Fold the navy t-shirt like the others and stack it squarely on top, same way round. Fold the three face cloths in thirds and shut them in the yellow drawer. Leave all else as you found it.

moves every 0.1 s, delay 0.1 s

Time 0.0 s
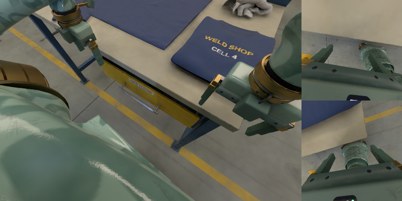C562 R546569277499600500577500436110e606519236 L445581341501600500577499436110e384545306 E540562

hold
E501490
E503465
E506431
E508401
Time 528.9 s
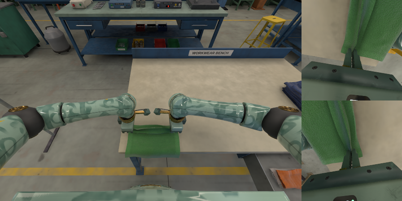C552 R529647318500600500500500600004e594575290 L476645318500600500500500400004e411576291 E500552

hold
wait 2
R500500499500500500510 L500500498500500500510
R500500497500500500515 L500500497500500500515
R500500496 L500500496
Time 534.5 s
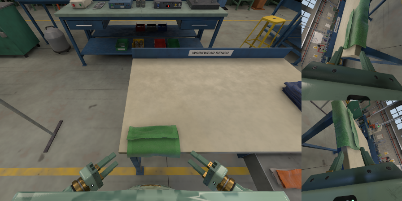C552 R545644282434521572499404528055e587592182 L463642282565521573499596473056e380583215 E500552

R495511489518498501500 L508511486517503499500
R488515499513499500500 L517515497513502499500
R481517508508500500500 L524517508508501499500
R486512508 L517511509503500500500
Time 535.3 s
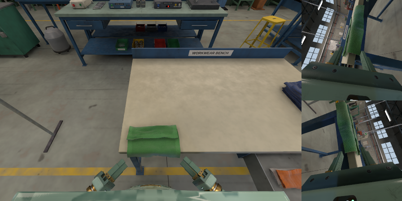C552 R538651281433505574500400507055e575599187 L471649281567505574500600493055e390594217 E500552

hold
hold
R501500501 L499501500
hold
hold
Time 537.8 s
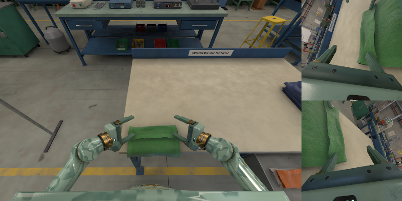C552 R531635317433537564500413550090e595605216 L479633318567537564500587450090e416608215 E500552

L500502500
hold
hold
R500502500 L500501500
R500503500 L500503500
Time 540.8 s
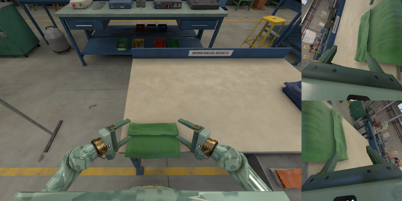C552 R534630308434531568500409542078e601599206 L475628308567531568500591459078e408602206 E500552

R504503471508499501500e511483478 L495502469509500499500e469477486
R505505475508500500494e492491472 L495504473508500500494e476480490
R504503478508501500500 L494505477506500500500e499488480
R503502480507501500500 L495503480506500500500
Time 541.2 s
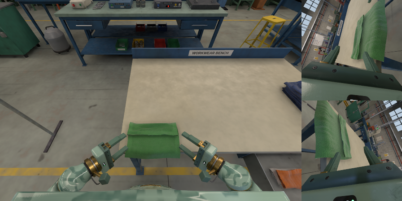C552 R536632296433523571500405531072e599594194 L472630296567523571500595469072e401594198 E500552

R503502479507500500494 L497501480507500499494
R505504474509500500500 L496503474508500500500
R505507470510500500492 L494506471510500500492
R503519479509500499500 L496519479510500500500
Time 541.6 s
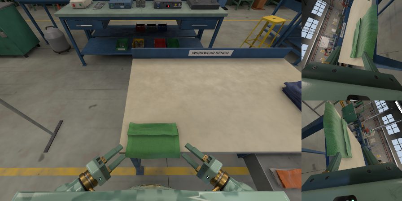C552 R538634284433514573500402519058e585592182 L470632285567515573500598480058e417592182 E500552

R500533492508500499492 L501532491509500500492
R499539499508500500500 L503538498507500500500
R499537499507500500500 L503536498506501500500
R499523498 L502522498504501500500
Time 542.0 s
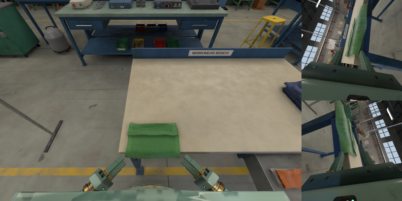C552 R538649281434505575501400508050e576598186 L470647281567506574501600492050e428598185 E500552

R499507499501500499500 L501507499
L500501500500500501500
hold
hold
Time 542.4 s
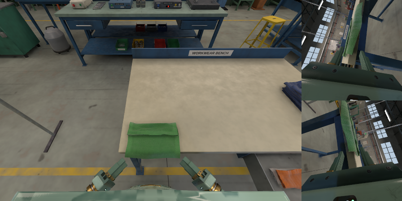C552 R537651281434505575500400507050e575599187 L470649282567505574500600493050e429599186 E500552

R498500501 L501500502
R496500503 L502500504
R496500504 L503500504
R496499503 L503500504
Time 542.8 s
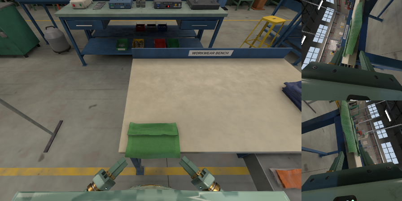C552 R536651282434505575500400507050e575600187 L471649283567505574500600493050e429599187 E500552

R495499503 L503499504
R495500504500499500497 L503499505
R495500504 L503500505
R496500503 L503500505500500501500
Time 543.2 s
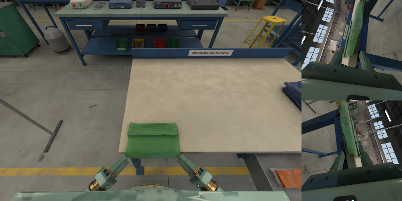C552 R534651284433505574500400507047e574601189 L472649285567505574500600493050e429600188 E500552

R496499503 L503499504
R495499503 L503499504
R495499504 L503500505
R496500504 L503500505
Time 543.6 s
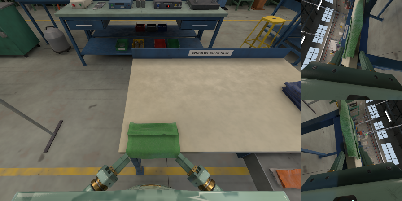C552 R532650285433505574500400507047e573601190 L474649287567506574499600493050e430601189 E500552

R496500503 L502499504
L501499502
hold
R500499500
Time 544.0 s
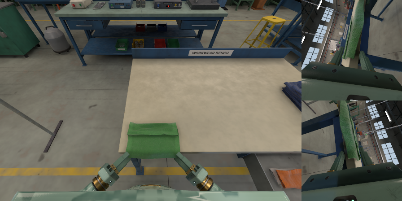C552 R531650286433505574500400507047e573602190 L474648288567506574499600493050e430602190 E500552

hold
R500499500499500500489 L500500500500500500486
R500498500 L500499500
R500497500500500500477 L501497500500500500479
R500497500 L501496499
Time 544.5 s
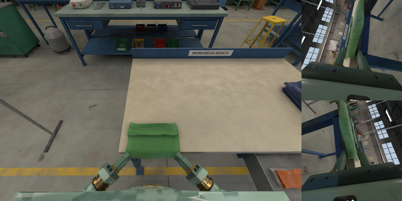C552 R531650286433506574500400508024e573601190 L475648288567506574499600493024e430602190 E500552

R500497500500500500488 L500497499500500499488
R500497500 L500498500
R500498500500500500488 L500498500500500500488
R500498499 L500497500
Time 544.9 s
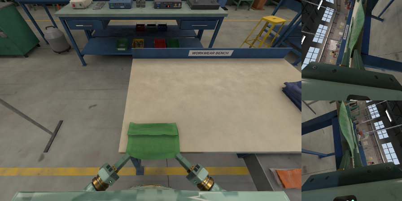C552 R531649286433506574500400508003e574601189 L475647288567505574500600493003e430601189 E500552

R500498499
hold
hold
hold
R500491502494500500500 L500491502494501500500
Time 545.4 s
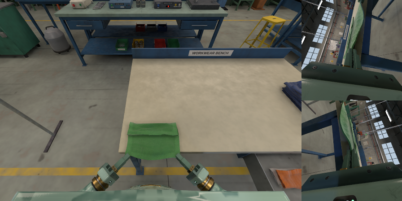C552 R531648286433506574500400508003e574601189 L475646288567505574500600493003e429601189 E500552

R499482504489500500500 L500482504488501500500e479492494
R499478505487500500500 L499478504486500500500e469490497
R500479505486500500500 L499479505487499500500
R500485506486500500500e538491509 L500485506487500500500
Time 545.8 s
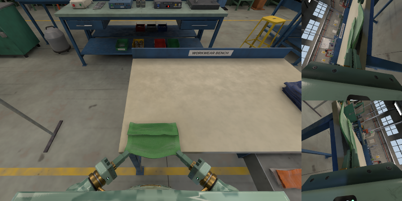C552 R531640288433520572499403526003e586596187 L475638290567519571500597474003e416597189 E500552

R499491507487500501500e541493519 L502491507487501500500e433489543
R499495507487500501500e545493528 L505489509489501497500e419483572
R500496507488500500500e540492529 L500492507489500498500e426473588
R500493507490500501500e516498515 L493498505488499500500e450472572
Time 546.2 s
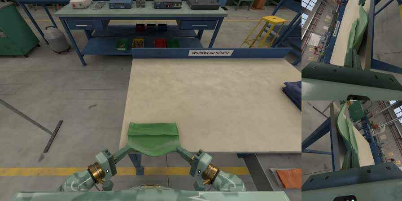C552 R531637291433532567499409542003e603593197 L477633293569528567502591459003e387590215 E500552

R500493506489500501500e491506499 L492501504487499503500e472477550
R501494507486500500500e478512495 L496497506486500501500
R502494509484500500500 L498495509484500501500
R502494511483500500500 L499494510483500501500
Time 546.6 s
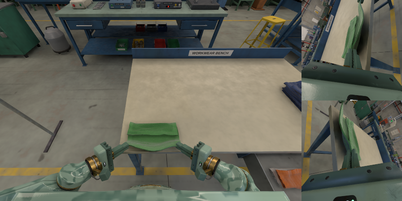C552 R531634295433542561500417556003e600596197 L475632296567541561501583444003e379583231 E500552

R501495510483500499500 L500495510483501501500
R501497510483500499500 L500497510483501500500
R500500511484500500500 L500499511483500500500
R500501513483500500500 L500501513483500500500
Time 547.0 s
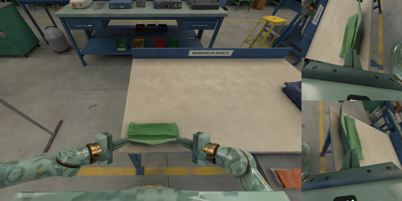C552 R531632300433556549500434575003e597601205 L475630301567555549500566425003e375575247 E500552

R501500512483500500500 L500501513482500501500
R501500512483499500500 L500501512482500501500
R501500512483499500500 L500500511483500500500
R501500511483500499500 L500500512483500500500
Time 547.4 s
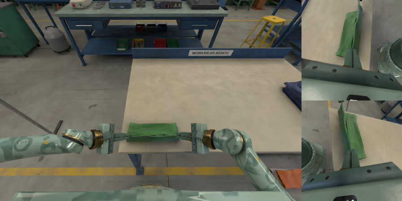C552 R532632306433567532500458591003e599604224 L475631306567567532500543410003e377565264 E500552

R501500511483500499500 L500499512483500501500
R500499512483500500500 L500499512483500501500
R501499512484500500500 L499500512483500501500
R501502510484499500500 L498503511483500501500
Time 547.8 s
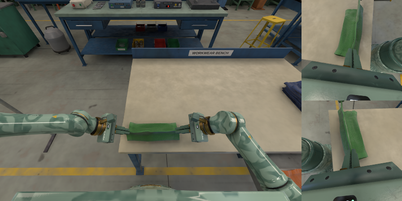C552 R532632311433573514501481598003e600604239 L475631312567573514500519402003e381555278 E500552

R501505508484499500500 L499505510483499501500
R501505509484500500500 L500505509483499500500
R501505509484500500500 L501504508483500500500
R501505508484500499500 L501505507484500500500
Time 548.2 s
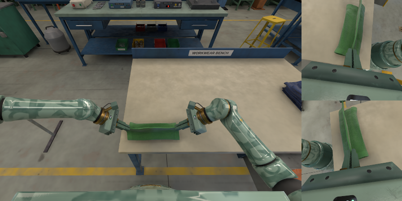C552 R532635315433574496500506600003e599602252 L476633316567574496500494400003e387555284 E500552

R502505509484500499500 L500505508484500501500
R502505509484500500500 L500505508483500501500
R502505508484500500500 L500505508483499501500
R501507508483500500500 L500507507483499501500
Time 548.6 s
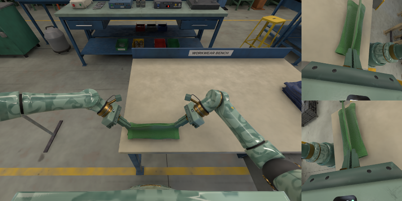C552 R532637318433572480500527596003e597599261 L476635319567571480500473404003e392558288 E500552

R501509508483500499500 L500508507483500500500e522517509
R501509507483500499500 L500509507483500500500e525521508
R501508506485500499500 L500508506485500501500e524519506
R501504503492500500500 L500504503492500501500
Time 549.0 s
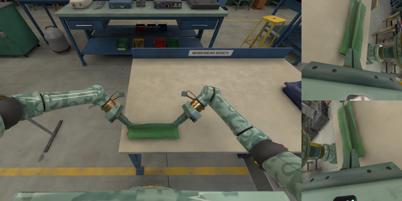C552 R532640321433564462500551586003e591595272 L476638322568563463500449414003e402565292 E500552

R501501500498500500500
hold
hold
hold
